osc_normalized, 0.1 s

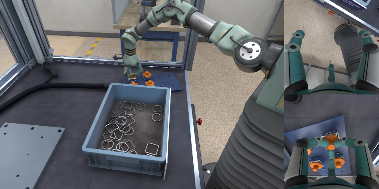R 59 -781 47, 1 0 -100, -99 -11 -1, 15, tips 0 -16 131, 13 7 130, -14 8 131. L 481 109 377, 0 0 -100, 0 -100 0, 142, tips 0 82 147, 71 -41 147, -71 -41 147. Base. Camera 702 -101 703, -55 -51 -65, -68 74 0

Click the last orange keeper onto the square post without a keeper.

[0.001, -0.003, 0.018, 0.000, 0.000, 0.000, 1.00, 0.000, 0.000, 0.000, 0.000, 0.000, 0.000, 0.000, 0.000, 0.000, 0.000, -0.004, 0.000, 0.000, 0.000, 0.000, -1.00, 0.000, 0.000, 0.000, 0.000, 0.000, 0.000, 0.000, 0.000, 0.000, 0.000, 0.000, 0.000]
